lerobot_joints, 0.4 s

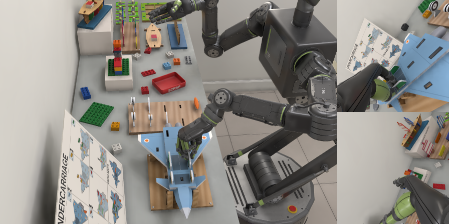R joints 37 26 5 135 31 -91 124, 507 -231 344, 73 68 2, 63 -66 -40, 96, tips 15 -12 123, 21 106 124, 4 106 125, -13 107 122, -28 104 102. L joints 117 66 -121 114 -125 64 -133, 509 358 129, 6 33 -94, -100 8 -3, 0, tips 16 -38 124, 24 -53 126, 7 -54 125, -10 -43 56, -22 -42 51. Torso joints 328. Base. Camera 743 1230 1081, -14 -75 -65, -99 17 2
{"right_j1.pos": 37.3, "right_j2.pos": 26.0, "right_j3.pos": 4.7, "right_j4.pos": 135.1, "right_j5.pos": 31.1, "right_j6.pos": -91.1, "right_j7.pos": 123.5, "right_grip.pos": 100, "right_thumb_x.pos": 14.9, "right_thumb_y.pos": -12.0, "right_thumb_z.pos": 123.1, "right_index_x.pos": 21.1, "right_index_y.pos": 105.6, "right_index_z.pos": 124.2, "right_middle_x.pos": 3.9, "right_middle_y.pos": 106.3, "right_middle_z.pos": 125.3, "right_ring_x.pos": -12.6, "right_ring_y.pos": 106.7, "right_ring_z.pos": 121.6, "right_little_x.pos": -28.1, "right_little_y.pos": 104.4, "right_little_z.pos": 102.2, "left_j1.pos": 117.3, "left_j2.pos": 66.4, "left_j3.pos": -121.2, "left_j4.pos": 114.1, "left_j5.pos": -124.7, "left_j6.pos": 64.5, "left_j7.pos": -133.1, "left_grip.pos": 1, "left_thumb_x.pos": 15.7, "left_thumb_y.pos": -38.0, "left_thumb_z.pos": 124.2, "left_index_x.pos": 23.7, "left_index_y.pos": -53.1, "left_index_z.pos": 125.9, "left_middle_x.pos": 7.0, "left_middle_y.pos": -53.9, "left_middle_z.pos": 125.1, "left_ring_x.pos": -10.1, "left_ring_y.pos": -42.6, "left_ring_z.pos": 55.9, "left_little_x.pos": -21.8, "left_little_y.pos": -41.6, "left_little_z.pos": 50.7, "t1.pos": 327.7, "forward.pos": 0.0, "left.pos": 0.0, "turn_left.pos": 0.0}

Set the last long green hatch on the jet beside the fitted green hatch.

{"right_j1.pos": 37.3, "right_j2.pos": 26.0, "right_j3.pos": 4.6, "right_j4.pos": 135.0, "right_j5.pos": 31.0, "right_j6.pos": -91.1, "right_j7.pos": 123.5, "right_grip.pos": 100, "right_thumb_x.pos": 14.9, "right_thumb_y.pos": -12.0, "right_thumb_z.pos": 123.1, "right_index_x.pos": 21.1, "right_index_y.pos": 105.6, "right_index_z.pos": 124.3, "right_middle_x.pos": 3.9, "right_middle_y.pos": 106.3, "right_middle_z.pos": 125.3, "right_ring_x.pos": -12.6, "right_ring_y.pos": 106.7, "right_ring_z.pos": 121.6, "right_little_x.pos": -28.2, "right_little_y.pos": 104.3, "right_little_z.pos": 102.2, "left_j1.pos": 116.2, "left_j2.pos": 66.3, "left_j3.pos": -121.4, "left_j4.pos": 114.1, "left_j5.pos": -126.0, "left_j6.pos": 63.7, "left_j7.pos": -132.2, "left_grip.pos": 0, "left_thumb_x.pos": 17.6, "left_thumb_y.pos": -49.4, "left_thumb_z.pos": 120.6, "left_index_x.pos": 21.9, "left_index_y.pos": -45.6, "left_index_z.pos": 123.1, "left_middle_x.pos": 6.3, "left_middle_y.pos": -48.1, "left_middle_z.pos": 122.2, "left_ring_x.pos": -10.2, "left_ring_y.pos": -42.8, "left_ring_z.pos": 55.8, "left_little_x.pos": -21.4, "left_little_y.pos": -41.6, "left_little_z.pos": 50.6, "t1.pos": 327.7, "forward.pos": 0.0, "left.pos": -0.2, "turn_left.pos": 0.0}
